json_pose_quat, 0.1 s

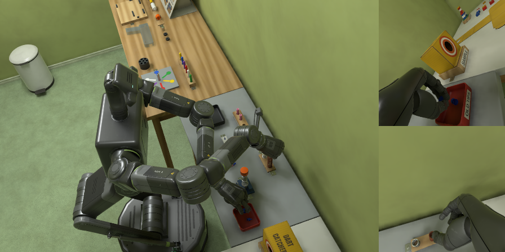R 612 -85 182, 5 47 -88, 92 -37 -15, 14, tips 15 26 124, 15 68 125, 6 43 74, -10 40 66, -21 39 60. L 459 -295 60, 37 -21 -91, -63 66 -41, 0, tips 14 -38 124, 23 -47 123, 5 -58 125, -10 -43 56, -22 -42 51. Base. Camera 416 -1013 1466, -8 64 -76, 99 -3 -14
{"right": {"position": [0.612, -0.085, 0.182], "rotation": [0.193, -0.814, -0.526, -0.152], "gripper": 0.014, "thumb": [0.015, 0.026, 0.124], "index": [0.015, 0.068, 0.125], "middle": [0.006, 0.043, 0.074], "ring": [-0.010, 0.040, 0.066], "little": [-0.021, 0.039, 0.060]}, "left": {"position": [0.459, -0.295, 0.060], "rotation": [0.133, -0.377, 0.901, -0.170], "gripper": 0.000, "thumb": [0.014, -0.038, 0.124], "index": [0.023, -0.047, 0.123], "middle": [0.005, -0.058, 0.125], "ring": [-0.010, -0.043, 0.056], "little": [-0.022, -0.042, 0.051]}, "base": [0.000, 0.000, 0.000]}

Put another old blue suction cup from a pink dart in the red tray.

{"right": {"position": [0.612, -0.084, 0.183], "gripper": 0.015, "thumb": [0.016, 0.026, 0.124], "index": [0.015, 0.067, 0.125], "middle": [0.006, 0.044, 0.074]}, "left": {"position": [0.460, -0.293, 0.061], "thumb": [0.011, -0.055, 0.117], "index": [0.021, -0.042, 0.121], "middle": [0.005, -0.044, 0.117], "ring": [-0.011, -0.042, 0.056], "little": [-0.021, -0.041, 0.052]}}
